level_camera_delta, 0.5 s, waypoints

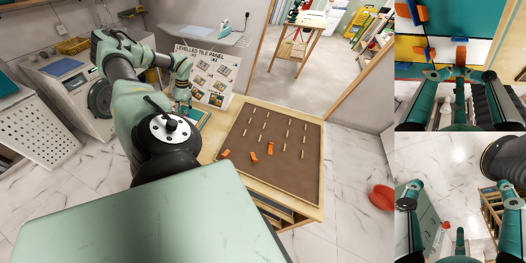R 460 375 -423, 0 100 0, -33 0 95, 142, tips 0 -82 147, 71 41 147, -71 41 147. L -82 545 582, -8 98 -16, 99 10 9, 3, tips 0 8 145, 7 -3 144, -10 -6 146. Base. Head 71 50. Camera 643, 0 76 64, 100 0 0

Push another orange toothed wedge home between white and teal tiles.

R501500500 L496500501500500501497t499493496i491496497m516514488 B500500500 E500500
